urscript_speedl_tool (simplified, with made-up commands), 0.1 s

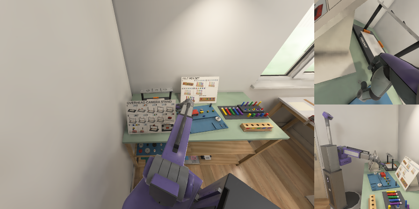R 180 802 718, 0 100 0, -69 0 73, 20, tips 17 19 106, 17 73 106, 6 36 87, -9 31 78, -19 32 71. Base. Head -49 44. Camera 1668, 0 69 72, 100 0 0

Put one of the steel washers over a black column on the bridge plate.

speedl(in_tool([-0.014, -0.003, 0.008, 0.00, 0.01, 0.09]), a=5)
rq_move(234)
set_thumb([-0.003, 0.040, -0.001])
set_index([-0.002, -0.010, -0.004])
set_middle([0.000, 0.000, 0.000])
set_ring([0.000, 0.000, 0.000])
set_little([0.000, 0.000, 0.000])
set_base([0.000, 0.000, 0.00])
set_head([0.00, 0.00])
